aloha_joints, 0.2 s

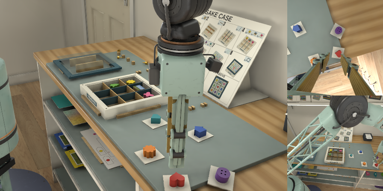R joints 107 48 77 1 55 -41, -235 -878 97, 2 1 -100, -91 -40 -2, 47. Torso joints 48. Base. Camera -879 -1059 546, 84 33 -43, 37 -93 0
[1.867, 0.844, 1.352, 0.013, 0.963, -0.720, 0.27, 0.048, 0.000, 0.000, 0.000]

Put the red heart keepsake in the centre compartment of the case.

[1.872, 0.862, 1.344, 0.004, 0.935, -0.710, 0.27, 0.048, 0.000, 0.000, 0.000]
